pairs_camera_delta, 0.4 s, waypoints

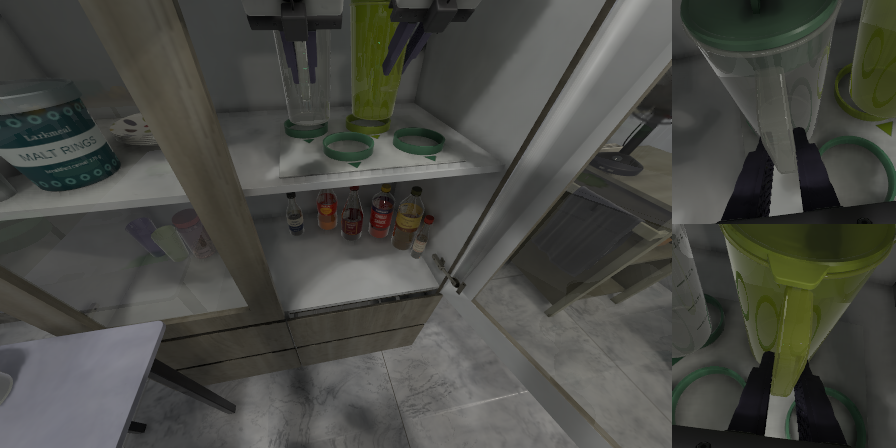R 121 -327 464, -17 6 98, 97 -16 17, 20. L -63 -296 442, -4 5 100, 100 -5 5, 20. Base. Head 0 43. Camera 1349, 0 -73 -68

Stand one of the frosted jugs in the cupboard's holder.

R: position x=-7 y=-22 z=+33 rotation rx=+1.1 ry=-0.6 rz=-0.5 grip=-20 | L: position x=-6 y=-30 z=+42 rotation rx=+1.0 ry=-1.4 rz=-0.7 grip=-20 | base forward=+0 left=+0 turn_left=+0.0
